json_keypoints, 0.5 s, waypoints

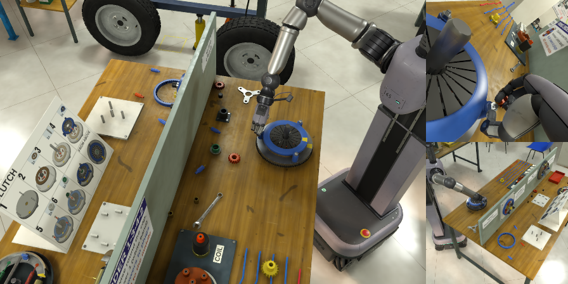R 478 -251 76, 5 3 -100, 82 57 5, 9, tips 14 24 90, 15 54 92, 5 37 62, -8 33 55. Base. Camera 1164 489 1244, -34 -53 -78, -84 54 0
{"arm": {"points": [472.4, -254.0, 195.5, 466.5, -259.1, 74.9, 489.9, -242.8, 76.4], "thumb": [14.4, 24.2, 90.3], "index": [14.5, 54.2, 91.8], "middle": [5.1, 36.6, 61.8], "ring": [-8.3, 33.5, 55.4]}, "base": [0.0, 0.0, 0.000]}

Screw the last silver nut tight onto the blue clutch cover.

{"arm": {"points": [471.6, -254.3, 195.7, 465.2, -257.3, 75.2, 488.8, -245.6, 76.5], "thumb": [14.3, 22.7, 90.2], "index": [15.5, 46.3, 91.9], "middle": [5.1, 37.3, 62.3]}, "base": [-0.2, 0.1, 0.000]}
